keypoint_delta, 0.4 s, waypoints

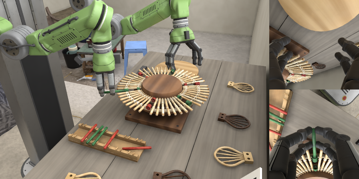R -112 434 705, 0 100 0, -7 0 100, 2, tips 19 -10 146, 18 8 146, -18 9 146, -18 -9 146. L 183 438 893, 10 95 -29, 94 0 33, 99, tips 18 58 147, 18 -57 147, -18 -58 147, -18 57 146. Base. Camera 537, -2 52 85, 100 4 0

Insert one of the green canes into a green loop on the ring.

R509499500500501505501501496t500513494i500481490m500480490r500521489 L501500500504501501495501498t500500500i500500500m500500500r500500500 B500500500
